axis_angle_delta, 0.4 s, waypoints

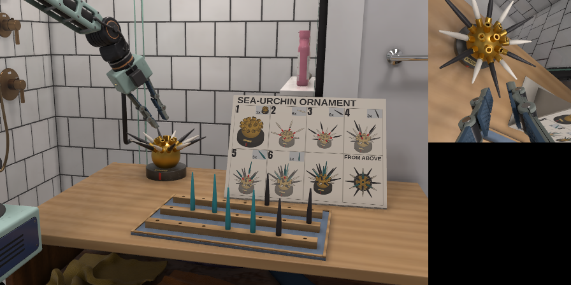R 677 -113 207, 46 -33 -83, 59 -59 56, 26. Base. Camera -542 -535 425, 95 20 -22, 21 -98 0

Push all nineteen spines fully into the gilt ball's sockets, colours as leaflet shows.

position: -7.1 -13.7 -1.3; rotation: 0.98 -0.19 -0.01 21.7
base: 0.0 0.0 0.0
